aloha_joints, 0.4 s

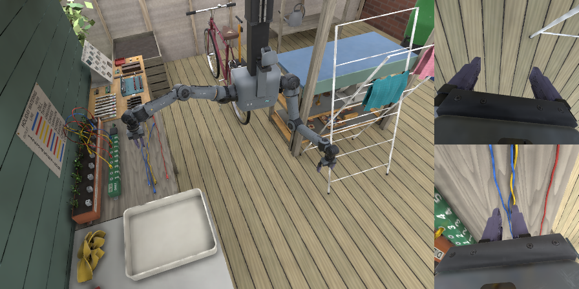R joints -26 128 -37 39 -46 78 67, 307 -841 889, 17 2 -99, -12 99 0, 22. L joints 14 4 20 84 -8 -99 -12, 492 392 441, 0 0 -100, 0 100 0, 94. Torso joints 103. Base. Camera 1430 -493 1976, -67 8 -74, 20 98 -9
[0.248, 0.065, 0.344, 1.469, -0.142, -1.725, -0.209, 1.00, -0.460, 2.226, -0.641, 0.682, -0.808, 1.363, 1.175, 0.23, 0.103, 0.000, 0.000, 0.000]

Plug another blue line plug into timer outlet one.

[0.251, 0.066, 0.340, 1.466, -0.141, -1.725, -0.206, 1.00, -0.463, 2.224, -0.639, 0.677, -0.804, 1.366, 1.178, 0.23, 0.103, 0.066, 0.006, -0.002]
